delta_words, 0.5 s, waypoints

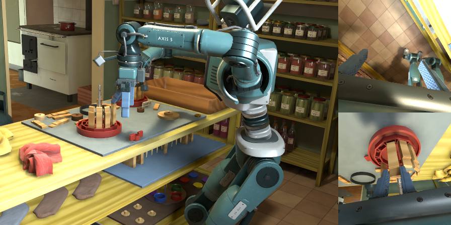R -196 481 1705, -47 86 18, -37 0 -93, 24. L -98 346 1155, 0 100 0, 2 0 100, 110. Base. Camera 1446, 2 29 96, 100 -6 0

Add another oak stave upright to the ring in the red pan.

R left 1 down 5 tipleft 1 close 10 L right 0 B500500500
